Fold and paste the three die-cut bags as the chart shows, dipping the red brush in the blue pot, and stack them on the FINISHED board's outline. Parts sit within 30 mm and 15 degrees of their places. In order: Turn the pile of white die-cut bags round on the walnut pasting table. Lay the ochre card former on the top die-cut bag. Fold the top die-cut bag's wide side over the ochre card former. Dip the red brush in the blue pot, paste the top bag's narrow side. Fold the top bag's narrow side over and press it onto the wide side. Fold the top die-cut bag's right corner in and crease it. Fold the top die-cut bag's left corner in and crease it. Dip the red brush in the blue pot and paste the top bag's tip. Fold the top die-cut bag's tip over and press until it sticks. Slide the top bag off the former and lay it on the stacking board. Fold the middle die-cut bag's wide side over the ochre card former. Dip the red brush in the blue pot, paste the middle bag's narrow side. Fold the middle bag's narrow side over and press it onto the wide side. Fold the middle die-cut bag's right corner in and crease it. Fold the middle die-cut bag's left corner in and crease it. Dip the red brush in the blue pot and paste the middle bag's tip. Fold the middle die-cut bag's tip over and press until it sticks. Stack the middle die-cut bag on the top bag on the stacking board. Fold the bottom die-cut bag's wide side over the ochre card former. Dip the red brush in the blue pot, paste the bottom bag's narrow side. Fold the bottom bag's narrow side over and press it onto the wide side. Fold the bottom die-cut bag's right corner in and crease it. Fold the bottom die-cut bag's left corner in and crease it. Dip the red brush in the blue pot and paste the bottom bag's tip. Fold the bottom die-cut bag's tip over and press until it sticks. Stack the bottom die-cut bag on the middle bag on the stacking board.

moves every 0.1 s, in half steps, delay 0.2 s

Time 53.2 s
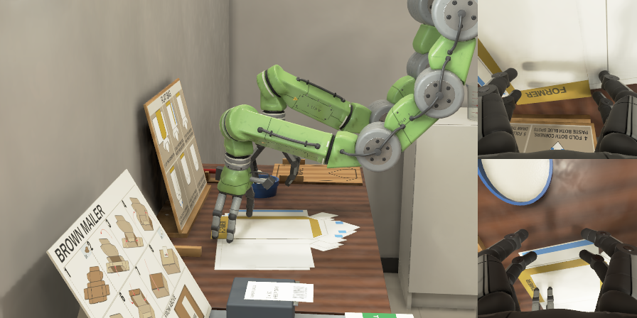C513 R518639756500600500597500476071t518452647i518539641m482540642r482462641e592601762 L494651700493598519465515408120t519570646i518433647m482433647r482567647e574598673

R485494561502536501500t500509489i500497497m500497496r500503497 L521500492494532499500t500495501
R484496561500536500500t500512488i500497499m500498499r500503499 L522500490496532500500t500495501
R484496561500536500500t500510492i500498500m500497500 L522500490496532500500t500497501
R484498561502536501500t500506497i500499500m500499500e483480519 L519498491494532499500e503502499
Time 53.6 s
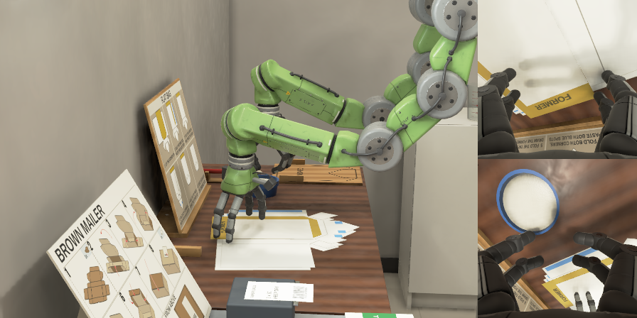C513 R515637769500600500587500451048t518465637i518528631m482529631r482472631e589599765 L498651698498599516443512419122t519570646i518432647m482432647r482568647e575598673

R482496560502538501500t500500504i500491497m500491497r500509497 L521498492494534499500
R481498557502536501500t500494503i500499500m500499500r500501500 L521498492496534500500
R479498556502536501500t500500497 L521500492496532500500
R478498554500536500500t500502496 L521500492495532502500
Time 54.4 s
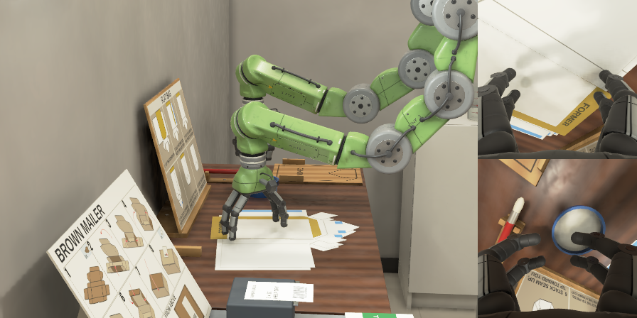C513 R505637793500600499549499413038t518472631i518526631m482526631r482475631e579592775 L507650694503600508411506454120t519568647i518432647m482432647r482568647e580599673

R459500543502536501500 L522500490495532502500
R457500542501536503500 L522500490497532503500
R455500541501536503500 L521498492497532503500
R456502539502536501500 L522500490497534503500
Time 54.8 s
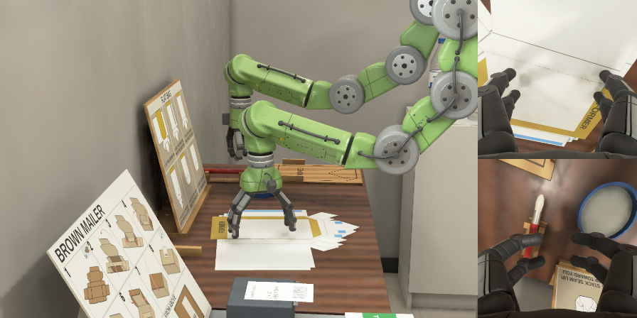C513 R496637803501600500524500403036t518474631i518526631m482526630r482474631e570587780 L511651692503600503403503476120t519568647i518432647m482432647r482568647e584600672

R456502539502536501500 L522498490497534503500
R457502538501534503500 L522502490497530503500
R472498523501520503500 L513510495497518503500
L505518498
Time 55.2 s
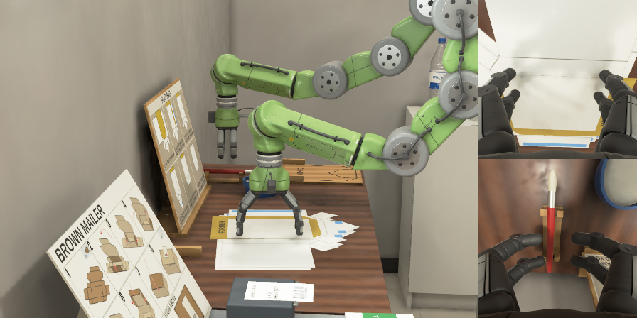C513 R486638812501600500497500400036t518474631i518526631m482526630r482474631e560578786 L516650690501600501400501501120t519568647i518432647m482432647r482568647e589601672

L503518499
L503514497
hold
L503506497500500500500
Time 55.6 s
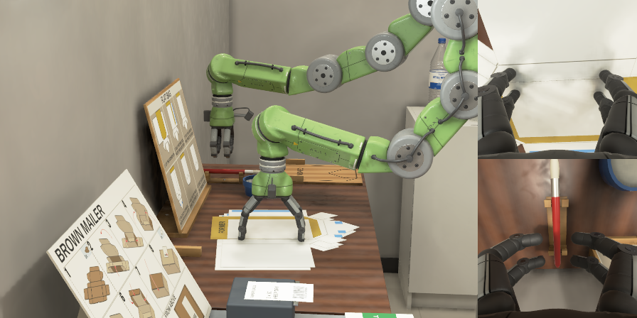C513 R484638814500600500492500400036t518474631i518526631m482526630r482474631e556574788 L516654690500600500400500506120t519568647i518432647m482432646r482568646e591602671

hold
L503506497500500500500
hold
hold
R502498496 Lm500501501
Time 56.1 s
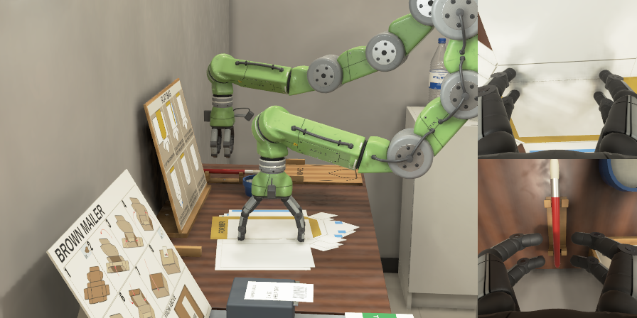C513 R484638814500600500492500400036t518474631i518526631m482526630r482474631e556574788 L516654690500600500400500506120t519568647i518432647m482432646r482568646e591602671

R501498494
hold
hold
hold
R504520500t500505500i500495500m500495500r500505500
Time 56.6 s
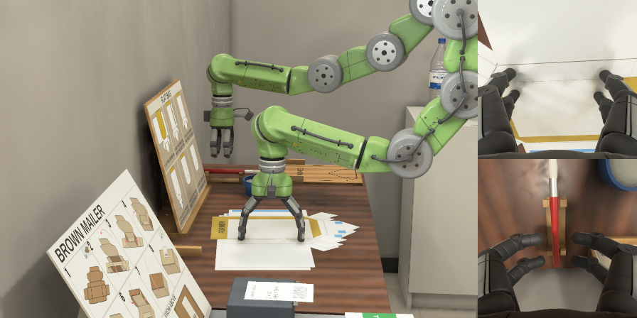C513 R483638814500600500492500400036t518474631i518526631m482526630r482474631e556574787 L516654690500600500400500506120t519568647i518432647m482432647r482568646e591602671

R505540502 Lr500501501
R507548503i500495500m500495500r500505500
R505544502t500502500i500495500m500495500r500505500
R505540498t500502500i500495500m500495500r500505500e497508501
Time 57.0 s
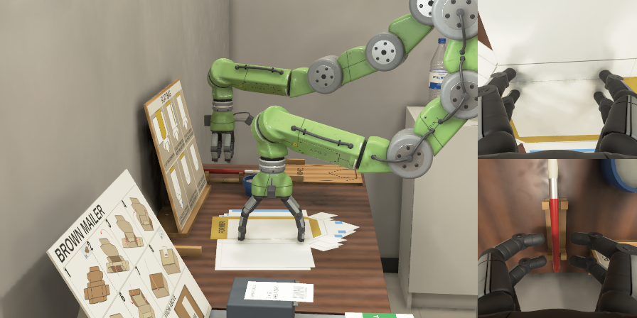C513 R484643814500600500492500400029t518478631i518523631m482523630r482477631e556575788 L516654690500600500400500506120t519568647i518432647m482432647r482568647e591602671

R503528499t500503500i500495500m500495500r500505500e497506501
R501514498t500503500i500495500m500495500r500505500 Lr500501499e500498500
Rt500504500i500495500m500495500r500505500
Rt500504500i500495500m500495500r500505500
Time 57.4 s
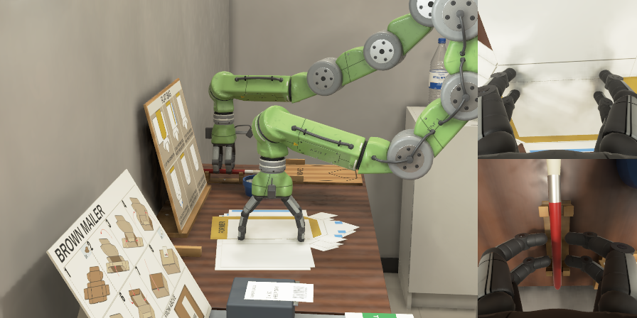C513 R485651814500600500492500400020t518481631i518517631m482517630r482483631e556576788 L516653690500600500400500506120t519568647i518432647m482432647r482568647e591602671

Rt500504500i500495500m500495500r500502500
Rt500504500i500500499m500501500r500500499
Rt500500499i500498499m500499499r500502499
Rt500503497i500492496m500492496r500509496
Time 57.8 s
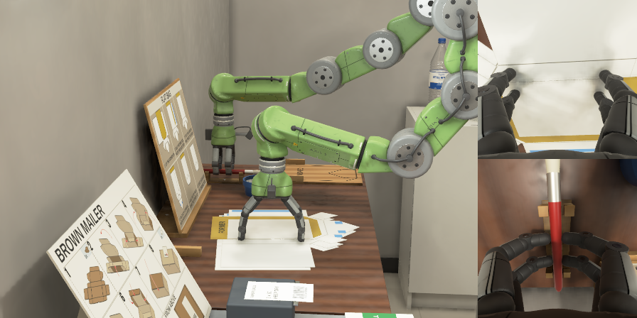C513 R484652814500600500492500400011t518485631i518513631m482513631r482486631e556575788 L516654690500600500400500506120t519568647i518432647m482432647r482568647e591601671

Rt500507495i500485492m500485492r500515492
Rt500510494i500483490m500483490r500517490
R503498499
hold
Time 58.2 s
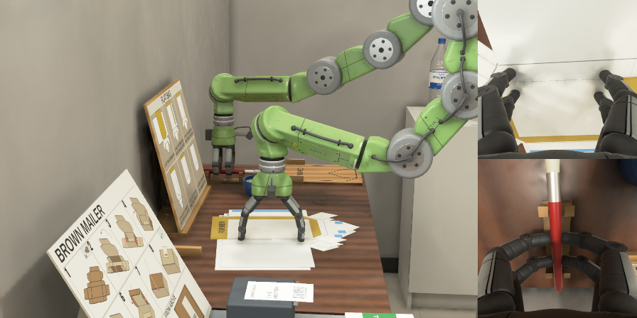C513 R484652814500600500492500400009t518486630i518511630m482512630r482487631e556575788 L516654690500600500400500506120t519568647i518432647m482432647r482568647e591601671

Lm500501500
R503486499 Lr500500499
R505466498499500502500
R511444494500500511500
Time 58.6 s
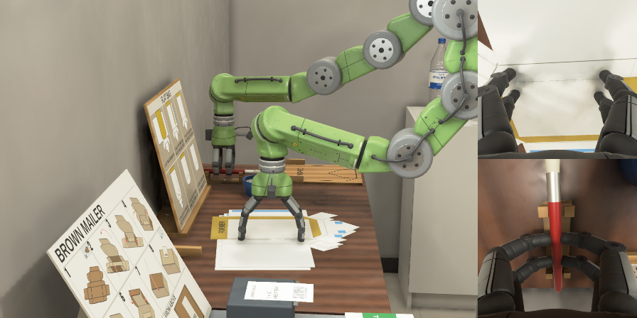C513 R484652814500600500492500400008t518487629i518511630m482511630r482487630e556575788 L516654690500600500400500506120t519568647i518432647m482432647r482568647e591601671

R525426489503502523500 L503506497r500500501
R527426479506506531500
R520444465507510534500e572562467 Lm500502501r500500501
R512464455507514534500
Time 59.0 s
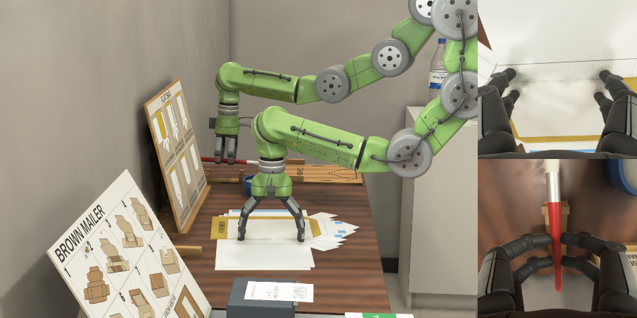C513 R486642814491600501491500400008t518487630i518511630m482511630r482487630e564582786 L516654690500600500400500506120t519568647i518432647m482431646r482568646e591601671

R509472451507516534500
R509470451507514534500
R515472452507514534500
R518472451509514535500
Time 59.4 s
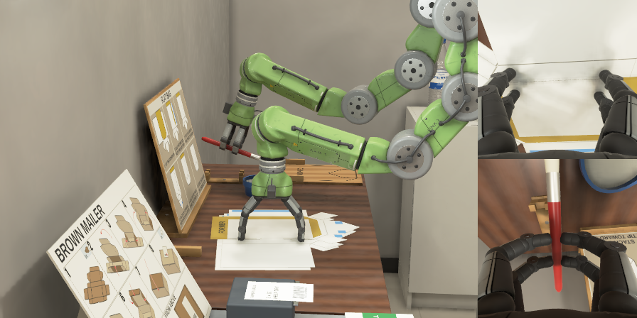C513 R489632806467594509481502402008t518487630i518511630m482511630r482487630e580595777 L516654690500600500400500506120t519568647i518432647m482432646r482568647e591602671

R519474449509514535500
R518478451507514534500 Lm500502501
R521486454508514532500
R516504465506510525500
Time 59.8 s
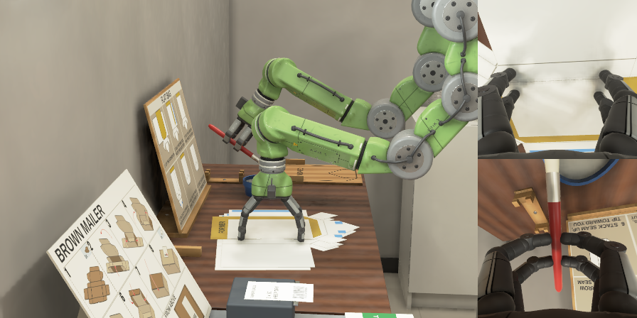C513 R491626796446582518471502404008t518487630i518511630m482511630r482487630e596602770 L516654690500600500400500506120t519568647i518432647m482432646r482568647e591602671

R509532480
R503544493500502504500 Lm500502501
R501534498
R501518498
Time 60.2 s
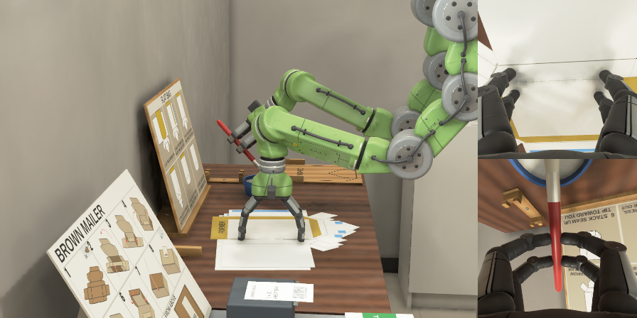C513 R494626789435571526463500407008t518487630i518511630m482511630r482487630e608606766 L516654689500600500400500506120t519568647i518432647m482432647r482568647e590602671

R503506497 Lm500503501
R506486496
R504458495
R511448476501494503500
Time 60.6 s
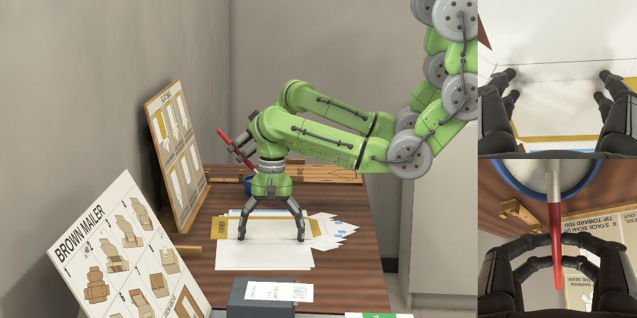C513 R494631789434571526463500407008t518487629i518511630m482511630r482487630e610607765 L516654690500600500400500506120t519568647i518432647m482431647r482568647e590602671

R531466441503488508500
R542486427503486512500
R539494434501488512500
R531498446500490509500
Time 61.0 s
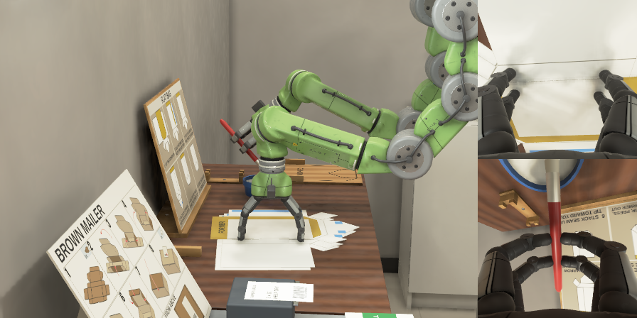C513 R497623783431569524467500406008t518487629i518511630m482511630r482487630e613606765 L516654690500600500400500506120t519568647i518432647m482431647r482568647e590602671

R527500449501490507500t500508496 Lm500503501
R527500449503490508500 Lr500499500
R529498450503490508500
R529498450501490507500
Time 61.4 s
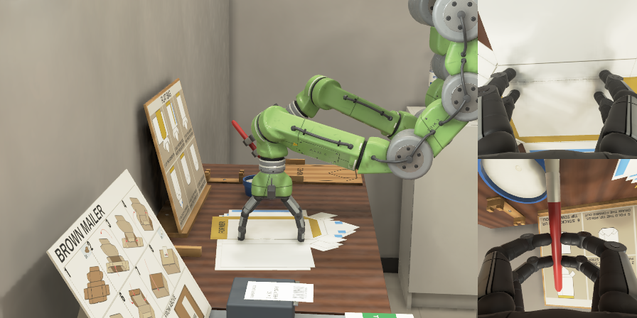C513 R504623770425563519475499403008t518487629i518511630m482511630r482487630e624607765 L516654690500600500400500506120t519568647i518432647m482432647r482568647e590602671

R528500451501490507500
R535498441502488510500
R549500421503486512500 Lm500504501
R549510421501486512500
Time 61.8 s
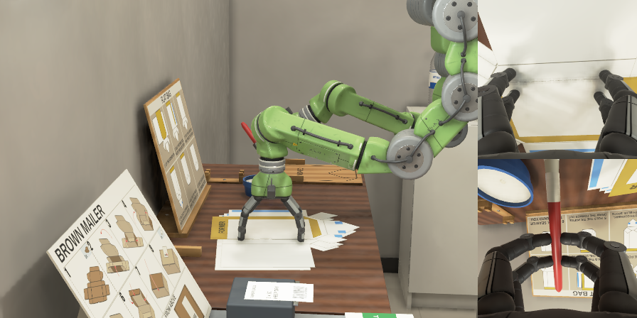C513 R510622759420559515481499402008t518487630i518511630m482511630r482487630e632606768 L516654689500600500400500506120t519568647i518432647m482432647r482568646e590602671

R534524445500488509500
R517540468
R506552487 Lr500499501
R502548496
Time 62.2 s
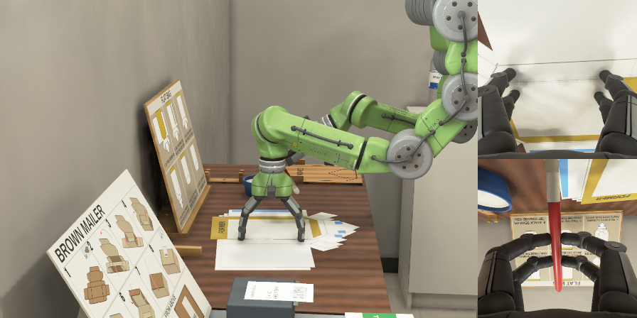C513 R519624745415552508490500400008t518487630i518511630m482511630r482487630e639605775 L516654689500600500400500506120t519568647i518432647m482432647r482568646e590602671

R500532500
R491518500
R472506498
R459500499
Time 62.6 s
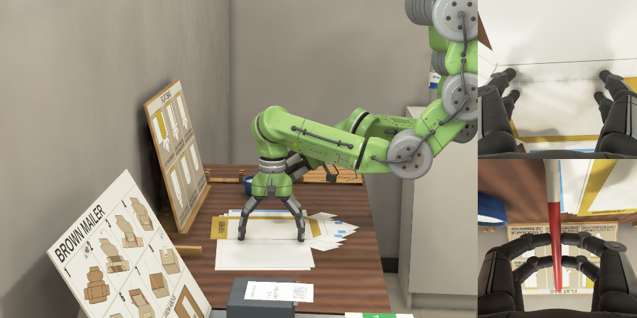C513 R519634743415552507491500400008t518487630i518511630m482511630r482487630e640606776 L516654689500600500400500506120t519568647i518432647m482432646r482568647e590602671

R454498499 Lr500498500
R456500500
R457500498
R457500498
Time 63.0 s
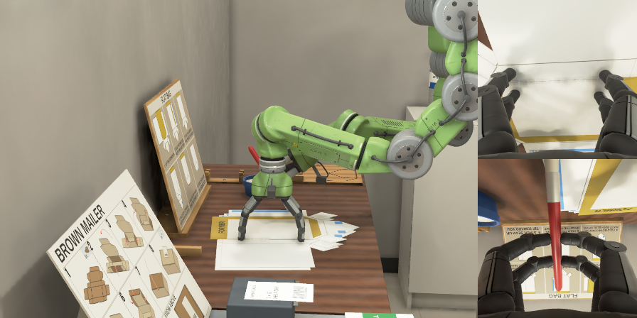C513 R512634743415552507491500400008t518487630i518511630m482511630r482487630e634607771 L516654689500600500400500506120t519568647i518432647m482432646r482568647e590602671

R457500498 Lr500498501
R456498500
R456498500 Lm500504501
R457500498
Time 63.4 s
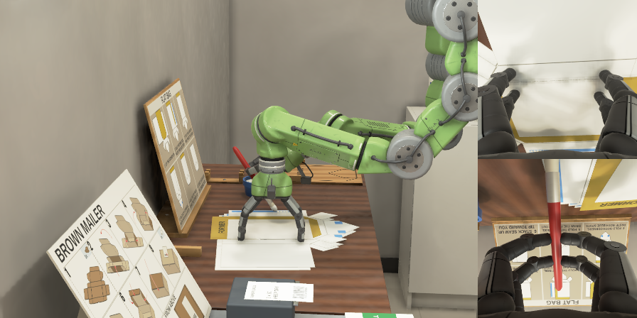C513 R502635743415552507491500400008t518487630i518511630m482511630r482487630e626608767 L516654689500600500400500506120t519568647i518432647m482432646r482568646e590602671

R457500498501500503500
R456498500
R456498500
R457498498
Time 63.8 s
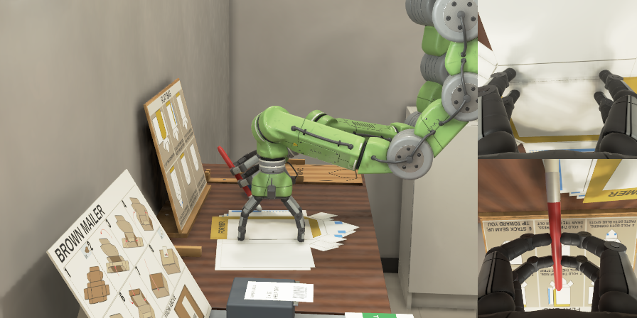C513 R492635743415552507491500400008t518487629i518511630m482511630r482487630e618609764 L516654689500600500400500506120t519568647i518432647m482432646r482568646e590602671

R457498498
R459500499
R459500499 Lm500505502
R469488501 Lr500497501
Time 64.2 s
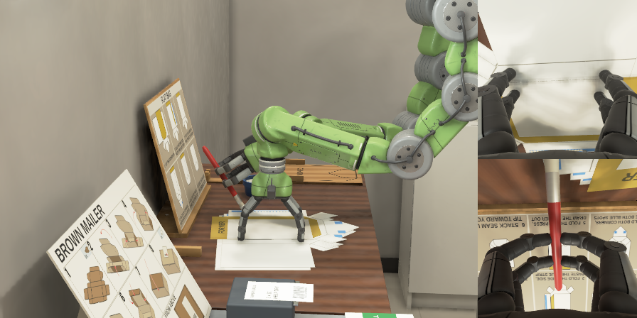C513 R483635742415551507491500400008t518487630i518511630m482511630r482487630e609608761 L516654689500600500400500506120t519568647i518432647m482432646r482568647e590602671

R488468503
R514454513
R539450531
R553450544
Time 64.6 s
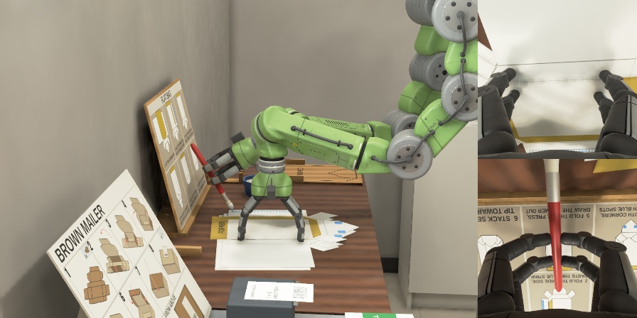C513 R476632743414551507491500400008t518487630i518511630m482511630r482487630e603607760 L516654689500600500400500506120t519568647i518432647m482431646r482568647e590602671

R557454548
R546464538
R522482519
hold
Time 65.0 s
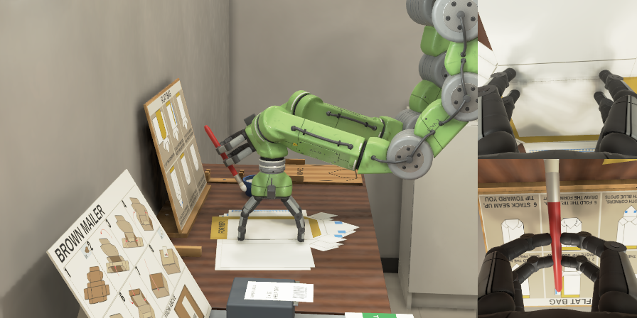C513 R486622751414551507492500400008t518487630i518511630m482511630r482487630e613607763 L516654689500600500400500506120t519568647i518432647m482432647r482568647e590602671

hold
hold
hold
R502500501
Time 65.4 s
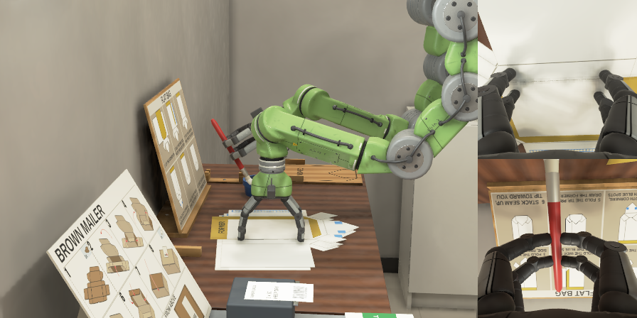C513 R488619753414551507492500400008t518487630i518511630m482511630r482487630e615607764 L516654689500600500400500506120t519568647i518432647m482432647r482568647e590602671

R503500503
hold
hold
hold
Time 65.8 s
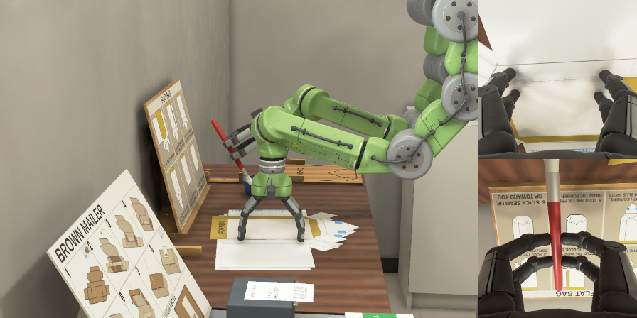C513 R489620754414551507491500400008t518487630i518511630m482511630r482487630e615607764 L516654689500600500400500506120t519568647i518432647m482432647r482568647e590602671

R507504529498500484500e488502501
R513510559498500471500e473500501 Le504496500
R518510572496500465500
R518510572497500463500 Lm500505501
R518512572499500464500
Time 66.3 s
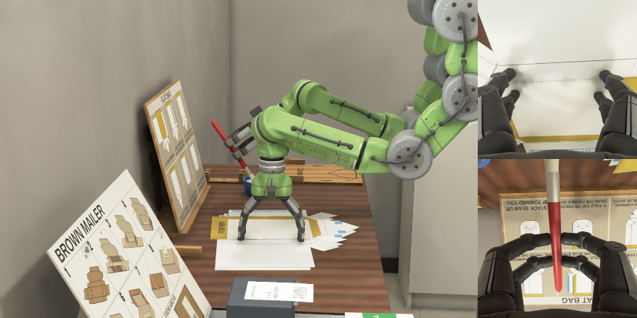C513 R490621760420560507491500400008t518487630i518511630m482511630r482487630e613607764 L516654689500600500400500506120t519568647i518432647m482432647r482568647e590602671

R515516573499500464500
R509520572497500463500
R501522571497500463500
R492526571499500464500
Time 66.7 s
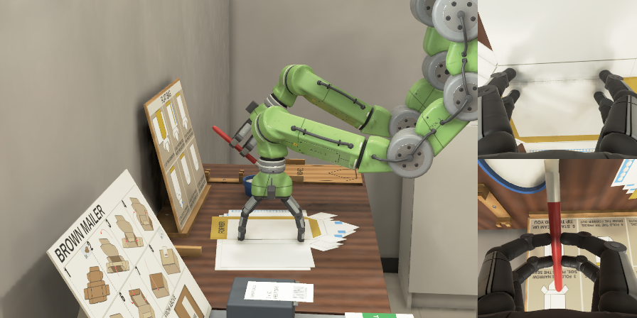C513 R494625775438578505492500400008t518487630i518511630m482511630r482487630e604604766 L516654689500600500400500506120t519568647i518432647m482432646r482568647e591601671

R485530572499500464500
R476532573499502464500
R472534573499502464500 Lm500505502
R470534572499500464500
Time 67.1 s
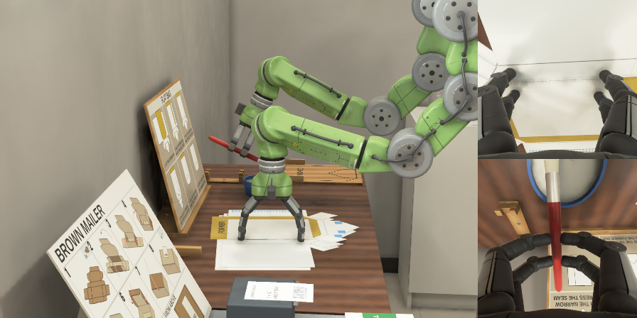C513 R493631790461592503492500400008t518487630i518511630m482511630r482487630e589599772 L516654689500600500400500506120t519568647i518432647m482432646r482568647e591601671

R471536570498500466500
R472538566497500468500
R477542556500500471500
R489542534501500483500
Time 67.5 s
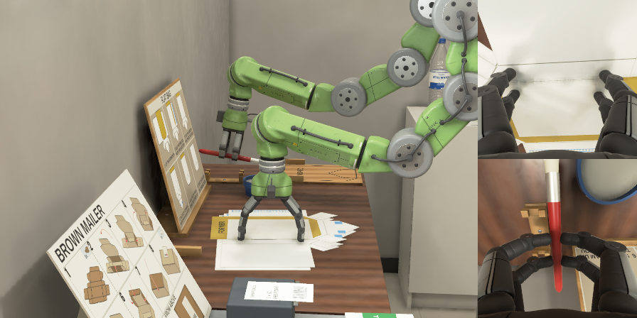C513 R487639806486599500492499400008t518487630i518511630m482511630r482487630e569587782 L516654689500600500400500506120t519568647i518432647m482432647r482568647e591601671

R496542514
R502538501
R501526498
R502514496
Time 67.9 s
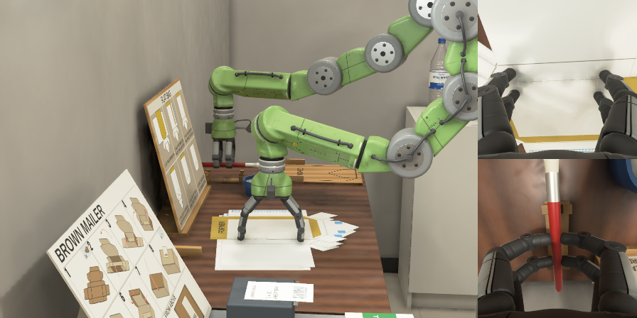C513 R485648815501600499492499400008t518487630i518511630m482511630r482487630e556575788 L516654689500600500400500506120t519568647i518432647m482432647r482568647e591601671

hold
R502502501
hold
Rt500506497i500488493m500488493r500513493
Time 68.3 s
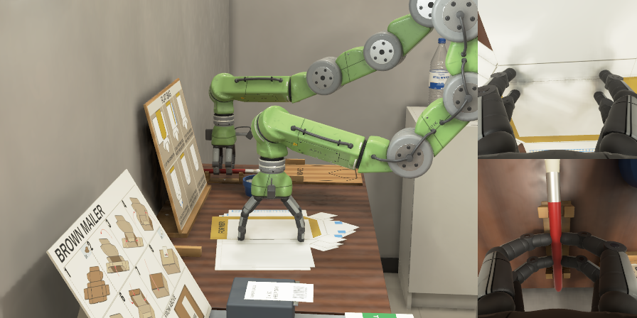C513 R485652814500600500492500400008t518487630i518511630m482511630r482487630e556576788 L516654689500600500400500506120t519568647i518432647m482432647r482568647e591601671

Rt500502499i500495498m500495498r500505498
Rt500499500i500499500m500500501r500500501 L504506500
Rt500499500i500501500m500501500r500499500
Rt500498500m500501500r500499500 Lm500505501
Rt500498499i500502499m500502499r500498499 L503506499
Rt500494500i500507500m500507500r500494500
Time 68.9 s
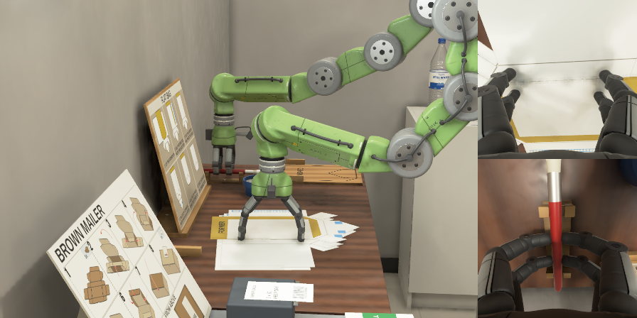C513 R485652815500600500492500400011t518485630i518513631m482513631r482486631e556576788 L516653689500600500400500506120t519568647i518432647m482432647r482568647e591601671

Rt500489502i500514500m500514500r500488500
Rt500487501i500516500m500515500r500486500
Rt500491500i500511500
Ri500505500m500505500r500495500
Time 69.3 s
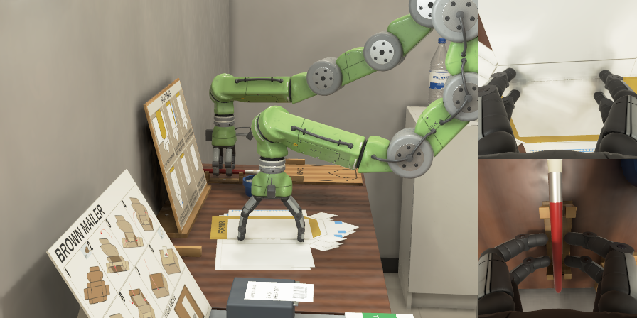C513 R485652815500600500492500400024t518479630i518519631m482520631r482480631e556576788 L516654690500600500400500506120t519568647i518432647m482432646r482568647e591601671

Rt500499500
hold
hold
hold
